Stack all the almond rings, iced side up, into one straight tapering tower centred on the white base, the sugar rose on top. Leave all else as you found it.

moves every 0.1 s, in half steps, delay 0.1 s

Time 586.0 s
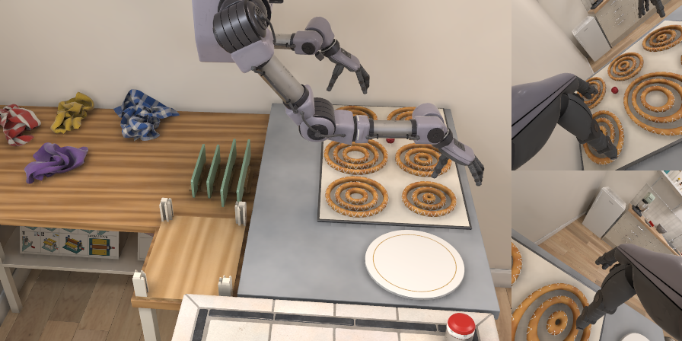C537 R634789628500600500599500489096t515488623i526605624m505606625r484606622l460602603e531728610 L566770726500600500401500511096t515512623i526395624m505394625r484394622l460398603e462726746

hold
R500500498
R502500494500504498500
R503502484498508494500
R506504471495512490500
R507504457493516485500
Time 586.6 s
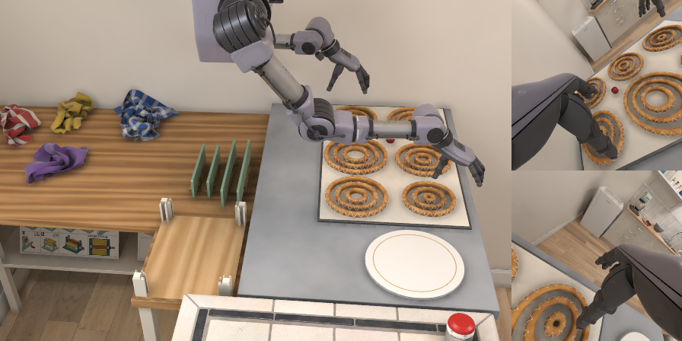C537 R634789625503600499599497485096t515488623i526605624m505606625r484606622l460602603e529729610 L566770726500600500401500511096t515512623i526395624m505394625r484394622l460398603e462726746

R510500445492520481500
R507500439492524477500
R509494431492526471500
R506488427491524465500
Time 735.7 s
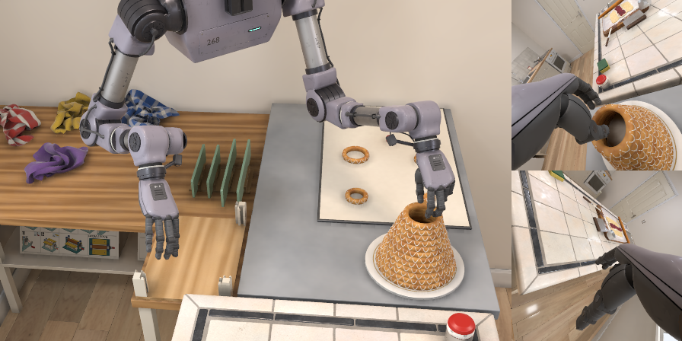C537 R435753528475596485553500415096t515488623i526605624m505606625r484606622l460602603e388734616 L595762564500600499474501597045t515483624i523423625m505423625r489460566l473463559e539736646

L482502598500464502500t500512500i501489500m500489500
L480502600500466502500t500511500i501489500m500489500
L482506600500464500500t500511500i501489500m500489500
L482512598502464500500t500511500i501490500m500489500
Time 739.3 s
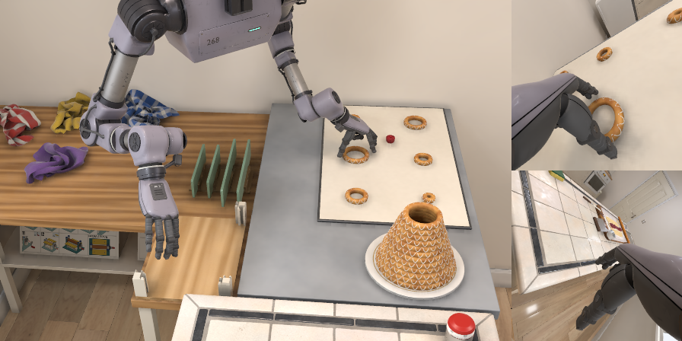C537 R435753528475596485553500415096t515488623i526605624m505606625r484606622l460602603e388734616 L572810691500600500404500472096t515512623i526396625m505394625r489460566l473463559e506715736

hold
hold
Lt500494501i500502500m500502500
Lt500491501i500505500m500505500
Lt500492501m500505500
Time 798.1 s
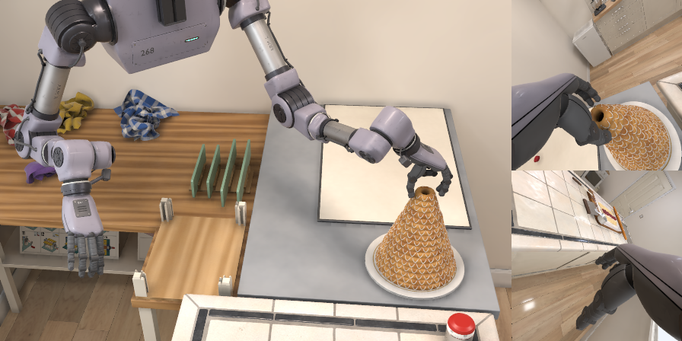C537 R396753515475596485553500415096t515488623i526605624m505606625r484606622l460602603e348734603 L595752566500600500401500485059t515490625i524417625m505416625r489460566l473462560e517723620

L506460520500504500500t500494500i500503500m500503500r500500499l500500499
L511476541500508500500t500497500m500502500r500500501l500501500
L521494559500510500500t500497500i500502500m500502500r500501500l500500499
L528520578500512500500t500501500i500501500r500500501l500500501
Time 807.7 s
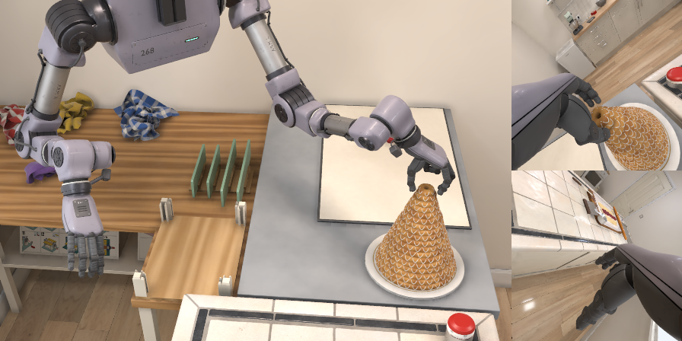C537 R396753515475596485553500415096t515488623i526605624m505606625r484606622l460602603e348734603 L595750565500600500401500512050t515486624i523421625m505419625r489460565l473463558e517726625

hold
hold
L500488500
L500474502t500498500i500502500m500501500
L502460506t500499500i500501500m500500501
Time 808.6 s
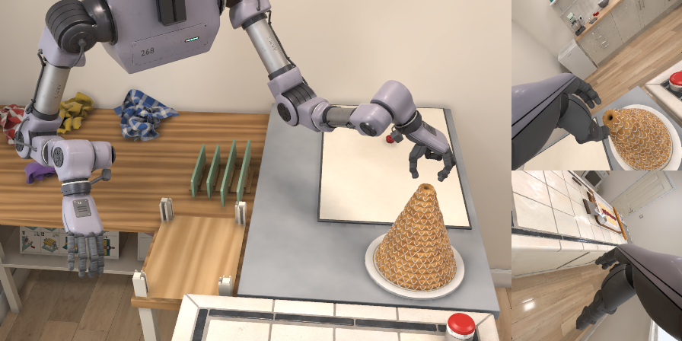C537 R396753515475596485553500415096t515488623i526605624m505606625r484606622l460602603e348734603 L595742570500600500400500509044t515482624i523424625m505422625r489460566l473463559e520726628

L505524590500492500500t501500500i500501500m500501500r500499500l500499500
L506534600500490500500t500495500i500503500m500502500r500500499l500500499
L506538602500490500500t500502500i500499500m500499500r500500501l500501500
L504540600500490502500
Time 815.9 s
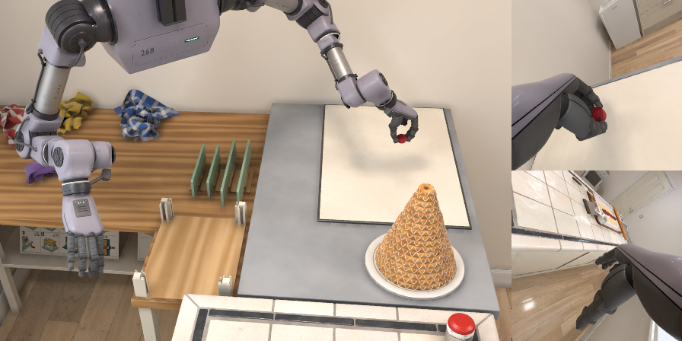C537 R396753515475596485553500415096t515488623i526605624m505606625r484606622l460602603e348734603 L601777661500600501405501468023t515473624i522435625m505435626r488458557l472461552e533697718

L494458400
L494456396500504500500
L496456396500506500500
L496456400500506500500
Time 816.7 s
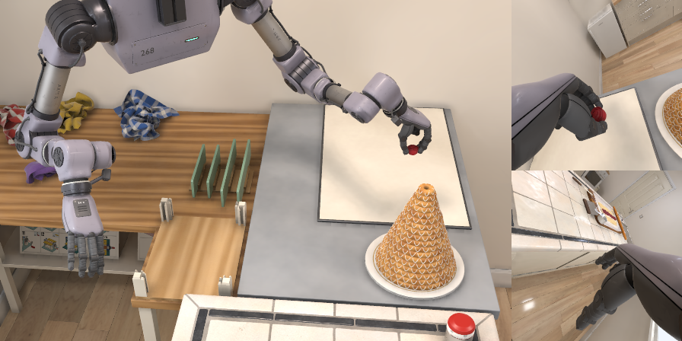C537 R396753515475596484553500415096t515488623i526605624m505606625r484606622l460602603e349734603 L598756614501600500403501476023t515473624i522435625m505435626r488458557l472461552e524731670

L494456402500506500500
L496456398500506500500
L496458396500506500500
L494462398
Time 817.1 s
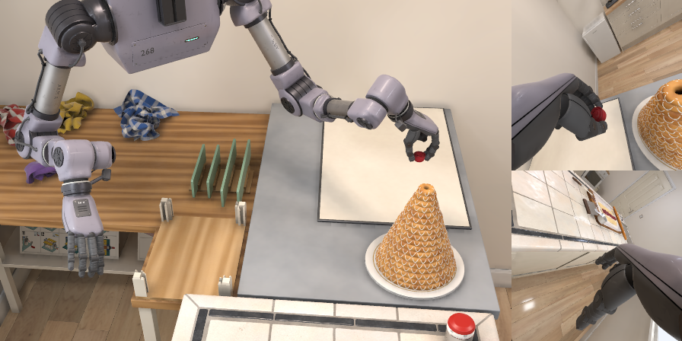C537 R396753515475596484553500415096t515488623i526605624m505606625r484606622l460602603e349734603 L597748595501600501402501480023t515473624i522435625m505435626r488458557l472461552e522732649

L494466396500504500500
L494478402500506500500
L495486410498506498500
L497494434498504498500
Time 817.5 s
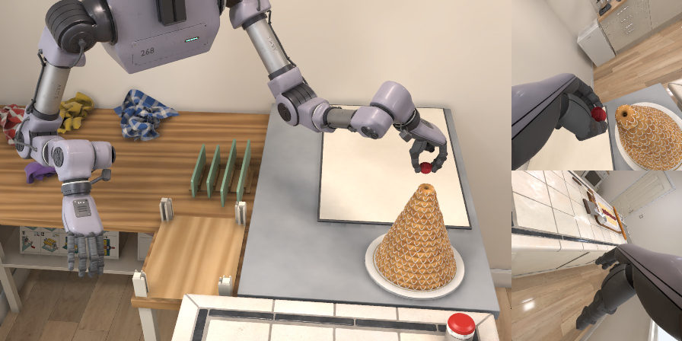C537 R396753515475596484553500415096t515488623i526605624m505606625r484606622l460602603e348734603 L596742571501600500401501484023t515473624i522435625m505435626r488458557l472461552e518723622

L497498460
L499500484
hold
hold
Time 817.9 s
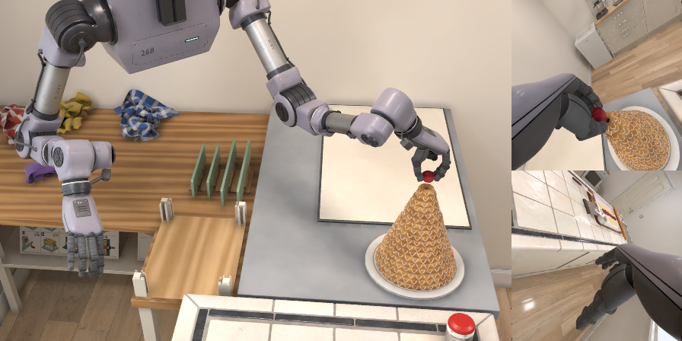C537 R396753515475596485553500415096t515488623i526605624m505606625r484606622l460602603e348734603 L595741565501600500401501485023t515473624i522435625m505435626r488458557l472461552e518721618

hold
hold
L500506498
L498512498t501493499m500505498
L498518498
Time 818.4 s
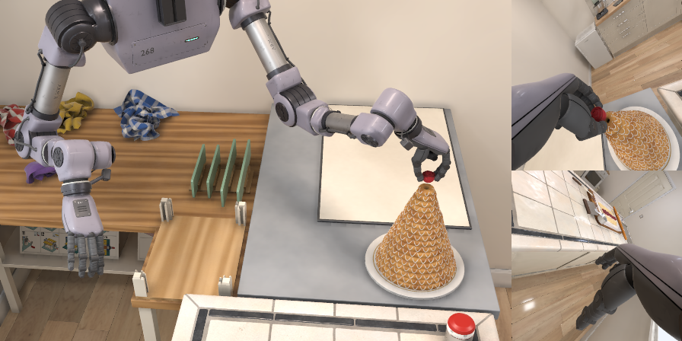C537 R396753515475596485553500415096t515488623i526605624m505606625r484606622l460602603e348734603 L595742565501600500401501485023t515473624i522435625m505435626r488458557l472461552e517721618

L500520500
L500516500
L500512500t501494499i500502500m500503499
Lt500498500i500501500m500501500
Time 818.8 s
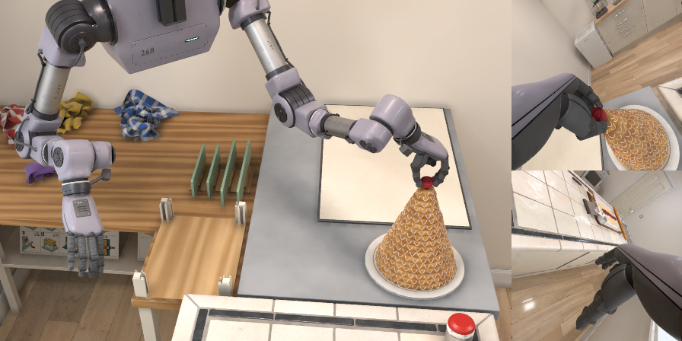C537 R396753515475596485553500415096t515488623i526605624m505606625r484606622l460602603e348734603 L595746565501600500401501485023t515474624i522435625m505436625r488458557l472461552e517722619

L500502500t500501500i500499500m500499500
hold
Lt500501500i500499500m500499500
Lt500501500i500499500m500499500
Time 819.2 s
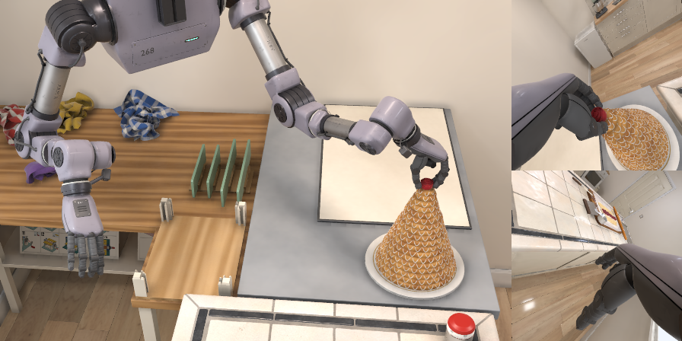C537 R396753515475596485553500415096t515488623i526605624m505606625r484606622l460602603e348734603 L595747565501600500401501485026t515475625i522434625m505434625r488458557l472461552e517722619

Lt500503500i500497500m500497500
Lt500506500i501493500m500492500r500501503l500501502
Lt500504500r500501505l500501504
Lr500501505l500501505
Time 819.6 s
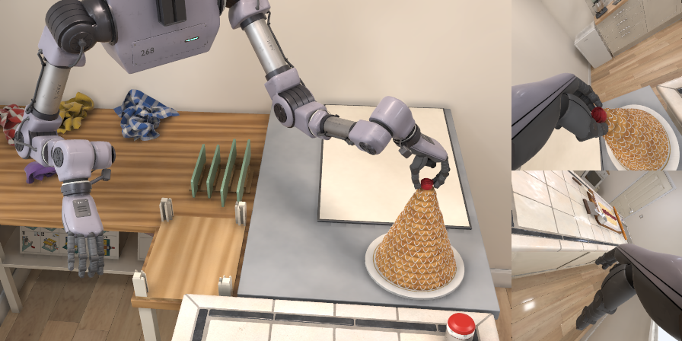C537 R396753515475596485553500415096t515488623i526605624m505606625r484606622l460602603e348734603 L595747565501600500401501485032t515478625i522431625m505431625r488458557l473461552e517722619

Li500498500r500501505l500501505
Lr500501504
Lr500501503
Lr500500502l500500501
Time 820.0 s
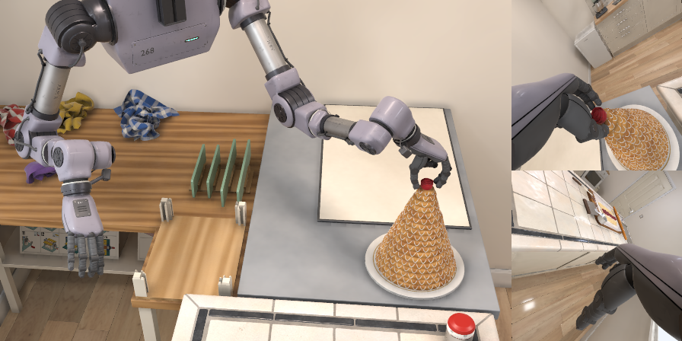C537 R396753515475596485553500415096t515488623i526605624m505606625r484606622l460602603e348734603 L595746565501600500401501485039t515480625i523426625m505426626r489460564l473462559e517722619

hold
hold
L500490500
L500478500t500501500i500499500m500499500
L500462498t500505500i500495500m500495500
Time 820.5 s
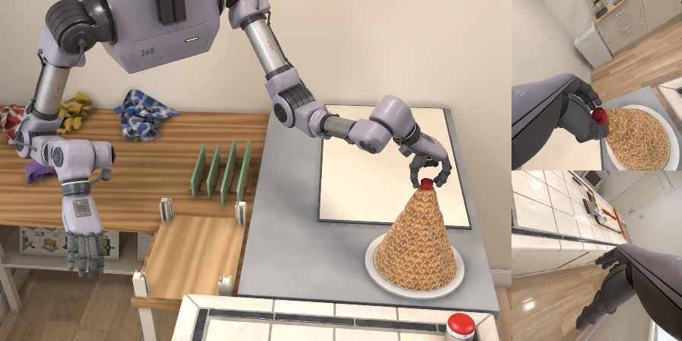C537 R396753515475596485553500415096t515488623i526605624m505606625r484606622l460602603e348734603 L595745565501600500401501485039t515480625i523426625m505426626r489460566l473462559e517722619

L498454498t500508500i501492500m500492500
L491450493t500510500i501490500m500490500
L481452485t500511500i501489500m500489500
L464464471t500511500i501489500m500489500
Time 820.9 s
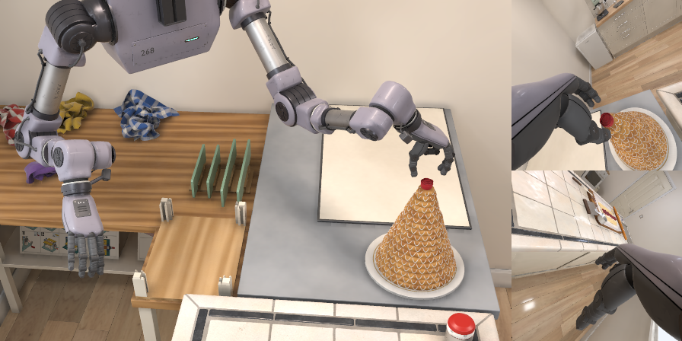C537 R396753515475596485553500415096t515488623i526605624m505606625r484606622l460602603e348734603 L594735564501600500401501485057t515489625i524417626m505417626r489460566l473462559e518720616

L449476458t500512500i501489500m500489500
L436486449t500512500i501489500m500489500
L429490443t500511499i501489499m500489499
L432494447t500510498m500489499
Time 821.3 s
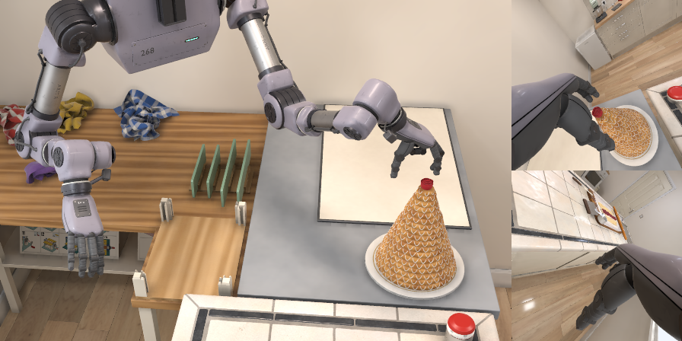C537 R396753515475596485553500415096t515488623i526605624m505606625r484606622l460602603e348734603 L580730553501600500401501485091t515506625i525400625m505401626r489460566l473462559e507716606

L440496453i501494499m500493500
L457496463
L474498478
hold
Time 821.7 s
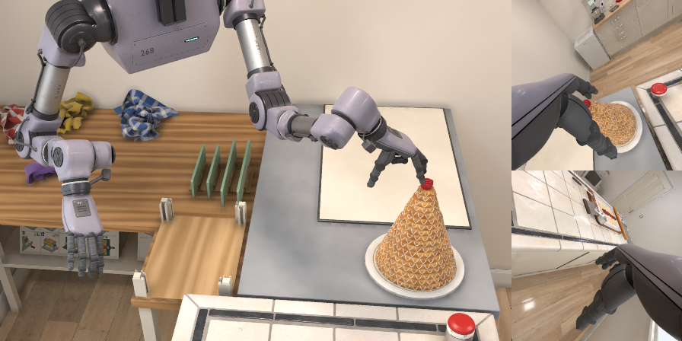C537 R396753515475596485553500415096t515488623i526605624m505606625r484606622l460602603e348734603 L570729545501600500401501484096t515512623i526394624m505394625r489460566l473462559e501714601

L496500498
hold
hold
hold
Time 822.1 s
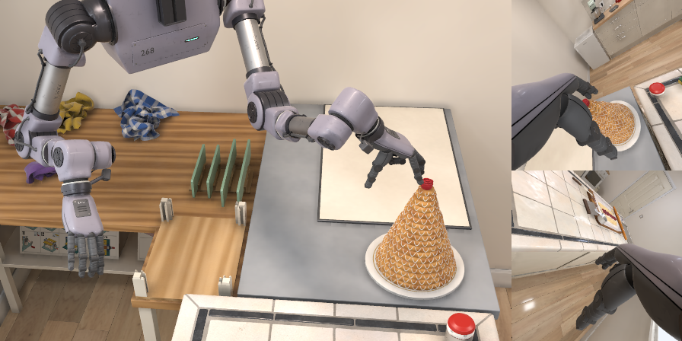C537 R396753515475596485553500415096t515488623i526605624m505606625r484606622l460602603e348734603 L569729545501600500401501485096t515512623i526394624m505394626r489460566l473462559e500714600

hold
hold
hold
hold
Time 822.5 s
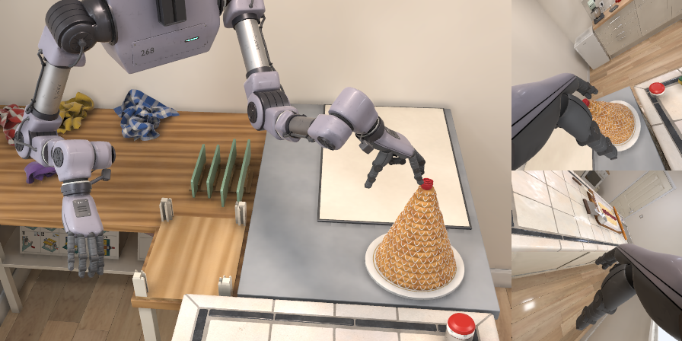C537 R396753515475596485553500415096t515488623i526605624m505606625r484606622l460602603e348734603 L569729545501600500401501485096t515512623i526394624m505394626r489460566l473462559e500714601

done
